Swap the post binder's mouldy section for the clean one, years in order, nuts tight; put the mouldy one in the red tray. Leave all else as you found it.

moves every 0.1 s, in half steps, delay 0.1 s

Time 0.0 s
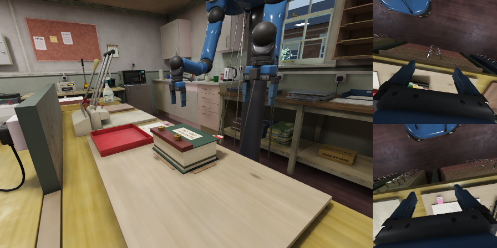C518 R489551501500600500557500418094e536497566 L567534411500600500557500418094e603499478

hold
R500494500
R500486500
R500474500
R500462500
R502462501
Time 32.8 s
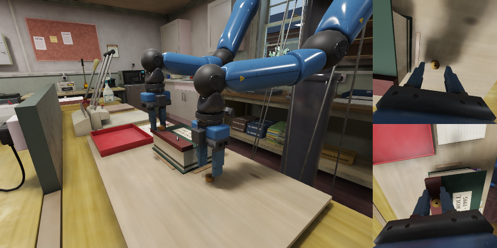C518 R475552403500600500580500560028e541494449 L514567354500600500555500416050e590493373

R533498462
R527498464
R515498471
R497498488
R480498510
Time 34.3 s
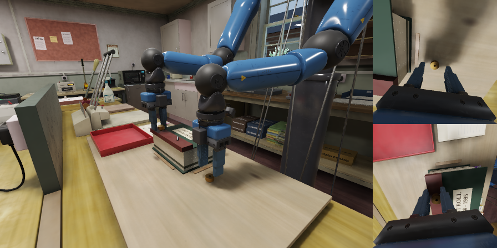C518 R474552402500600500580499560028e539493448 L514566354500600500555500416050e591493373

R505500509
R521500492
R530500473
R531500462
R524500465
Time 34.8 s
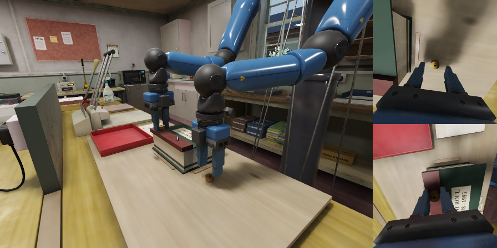C518 R478552398500600500580500560028e542494447 L514567353500600500555500416050e590493373

R514498474
R495498491
R480500510
R471500529
R467500538
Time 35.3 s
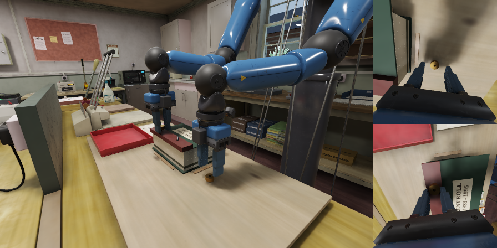C518 R477552398500600500580499560028e540493446 L515566354500600500555500416050e591493373

R474500534
R486500525
R505500509
R521500492
R530498473
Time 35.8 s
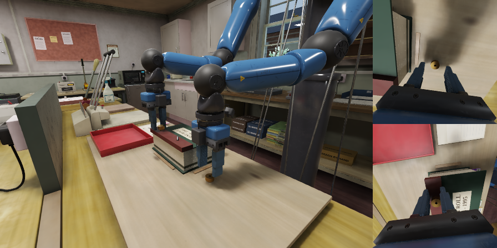C518 R475552403500600500580500560028e541494449 L514567354500600500555500416050e590493373

R531498462
R524500465
R512500474
R495498491
R480500510
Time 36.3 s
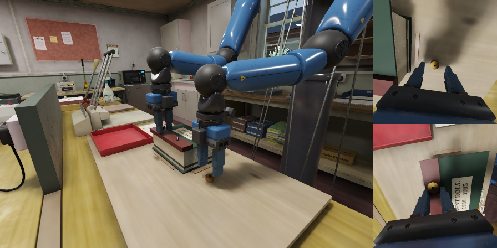C518 R479552395500600500580500560028e542493445 L514566354500600500555500416050e591493373

R472500528
R467500538
R472500535
R486500526
R505500509
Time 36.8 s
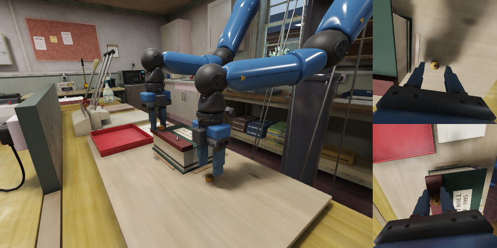C518 R473552404500600500580500560028e540493448 L514566354500600500555500416050e591493373

R522500490
R530498473
R532498464
R524500465
R512500474
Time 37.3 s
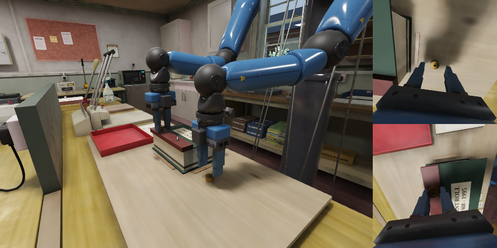C518 R480552397500600500580500560028e542494446 L514567353500600500555500416050e590493373

R495500491
R482498509
R483496521
R487494522498500501490
R494494514500498500500
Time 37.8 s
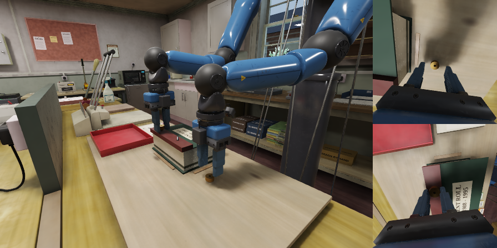C518 R477551399500600500580500560028e541493447 L514566354500600500555500416050e591493373

R498498507
R498498501501498502500
R498498501501490502500
R498498501500454500494
R498496501500414500500
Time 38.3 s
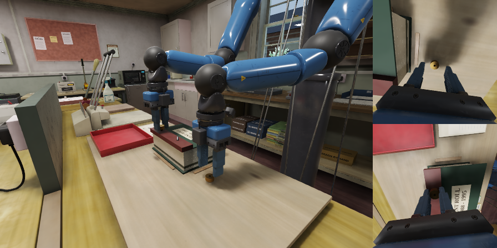C518 R477551399500600500568499573024e541493447 L514566353500600500555500416050e591493373

R498494501498398501500
R498494501498402501500
R498496501501440502500
R498498501501478502500
hold
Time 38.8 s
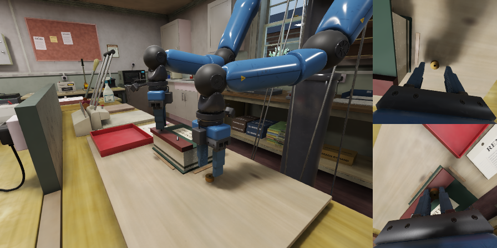C518 R477550399500600500508500600024e541493447 L514566354500600500555500416050e591493373

hold
R498490501
R498482501
R501480504500508500500
R509482512500518500500
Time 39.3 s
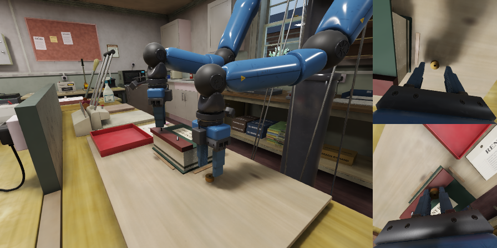C518 R477547400500600500510500599024e541493447 L514566354500600500555500416050e590493373

R524490533500540500500
R537496552500564500500
R547500566500582500500
R552502575500594500500
R552504577502598499500
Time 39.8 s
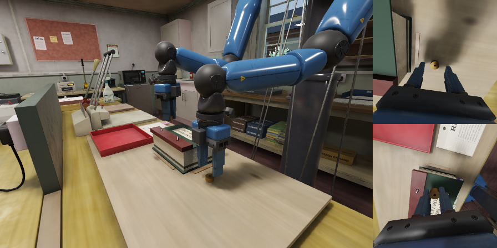C518 R487546415499600499568501573024e553501458 L514566354500600500555500416050e590493373

R552510577501600498500
R552516575499598498500
R551522573500598500500
R545534565502598499500
R536546555502598499500
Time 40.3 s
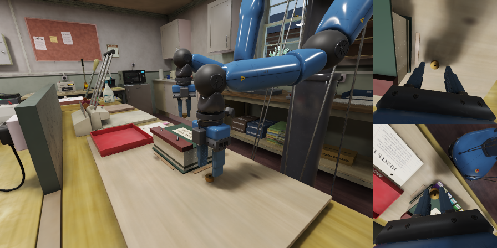C518 R500552435500600500599500487024e571506471 L514566354500600500555500416050e590493373

R525562539500596500500
R516572522500592500500
R509568512500578500500
R504554507500560500500
R503538503500536500500
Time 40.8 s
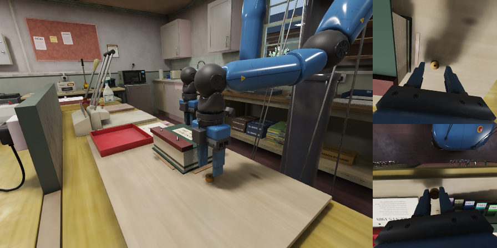C518 R505569442500600500560500420024e577506474 L514566354500600500555500416050e591493373

R502522501500514500500
R502514499500504500500
R500512500
hold
hold
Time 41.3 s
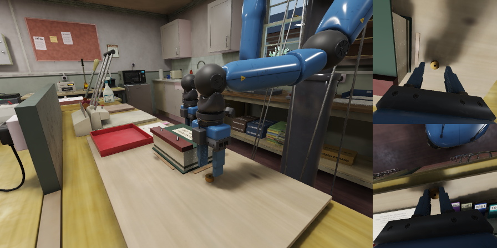C518 R505574442500600500555500416024e577506474 L514566354500600500555500416050e591493373

R500500500
hold
R500500500500500500526 L500498500
L499488504505500505500
L496474509515500508500
L494452516525498516500
L490430525535498524500
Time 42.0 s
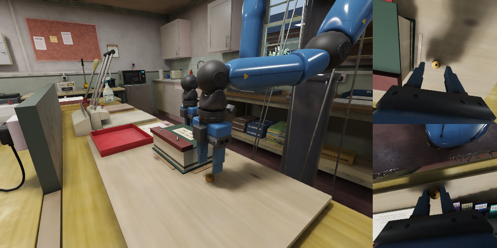C518 R505574442500600500555500416042e577506474 L514562355495600508555509417050e594494372

L488426541545500529500
R502496499 L482434557550500532540
R502486499 L478460572548500531540
R499472498498500501540 L478484579542500526540
R491448490490500494540 L482496563532498518539
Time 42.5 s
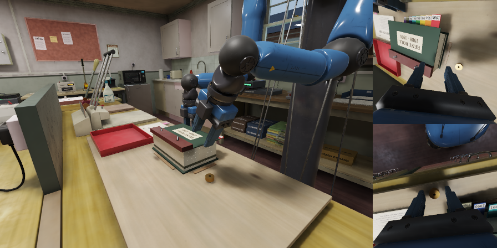C518 R505572442500600500555500416050e578506474 L509547370469583546546556431062e602498371

R484428478480500487540 L490502538520498511500
R472420460469500479540 L495502518510500506500
R460424445460498474540
R446442430455498471530
R438462424455498471500
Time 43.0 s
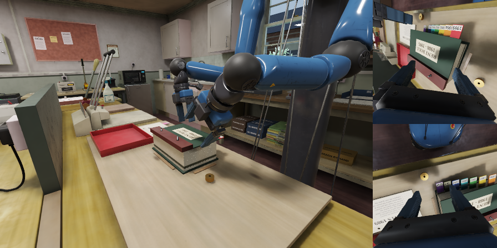C518 R497553431517595473552468421086e560504469 L507547377462574556542568439094e604499372

R438474426459498472500
R444482432465500476500
R460488451473500485500
R476494471483500490500
R490498486
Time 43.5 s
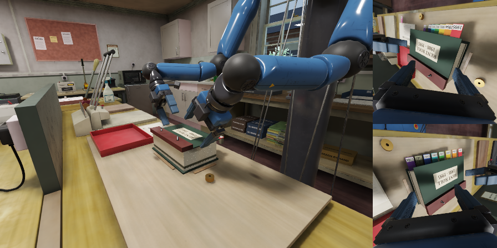C518 R483547414537575445542434438094e538496465 L506547377463574556542567439094e604499372

hold
hold
hold
R500510500 L500508500
R501520498 L498522501
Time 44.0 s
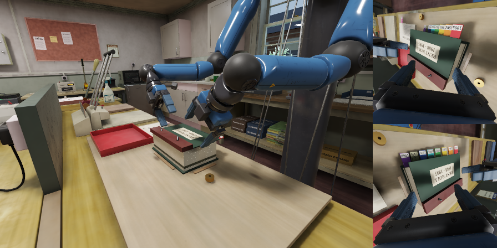C518 R483547413538574444542432439094e537496464 L507547377462574556542568439094e604499372

R503532495 L495536504
R504544493 L495546505
R504544493 L495548505
R505538495 L497542505
R503526497 L499530502
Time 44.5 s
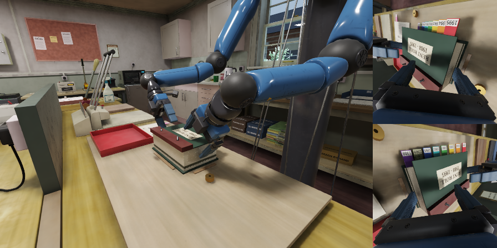C518 R483557411538574444541432439094e536495463 L505558378463574556542568439094e601498371

R503518497 L499520502
R506508492 L496510507
R509502487 L492502515
R510500485 L490498517
R514500482 L491498519
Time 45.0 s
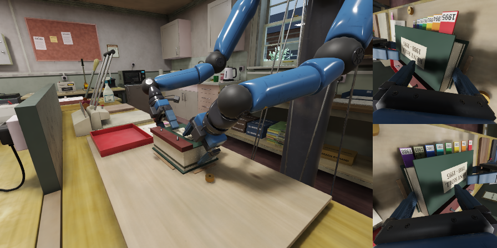C518 R485561409537574445542433438094e537495463 L504562380463574555542567439094e599497372

L490490517
R509498489 L494484514
R502498501493500496500 L496482509
R495500512 L499488504
R495506512 L501492502
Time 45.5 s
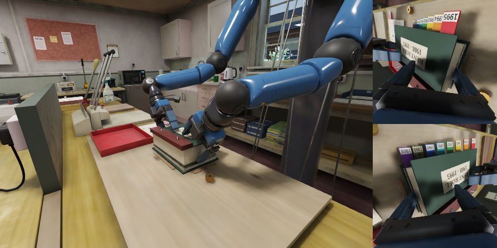C518 R484561409537575445542434438094e536495463 L504561380463575555543566438094e600497372

R498508507
R505506496 L497494505
R511502487 L496496507
R512500482 L492494510501500502500
R514498482 L489494513
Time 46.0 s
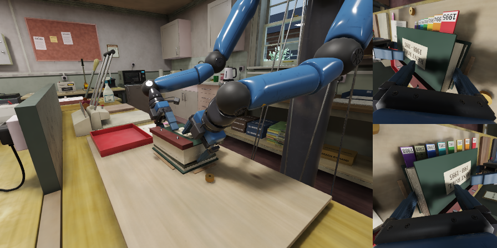C518 R484563409537574444541433438094e536495463 L504561381463575555542567439094e600497372

R512488484 L491494513
R509480489 L494494510
R508478492 L496488509
R510480491 L496482509
R510480491 L496478509
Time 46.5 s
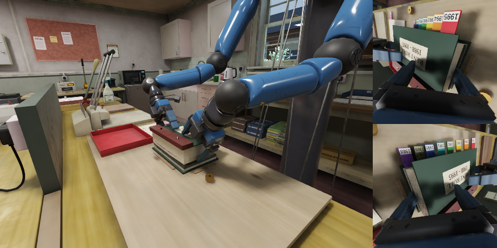C518 R485560409537575445542434437094e538496463 L504560380463576554543566438094e600497372

R510482491 L496478509
L496482509
R508492492
hold
hold
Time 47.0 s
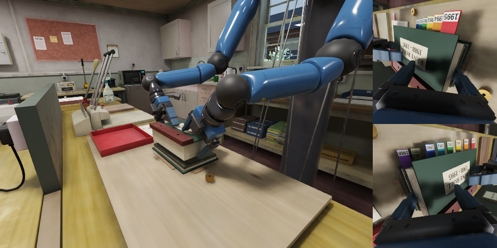C518 R485558409537575445542434438094e538496463 L504558380463575555543566438094e601498372

R508484492 L496482509
R508472492 L496470509
R508452492 L496450509
R510438491 L496436509
R508436492 L496436509
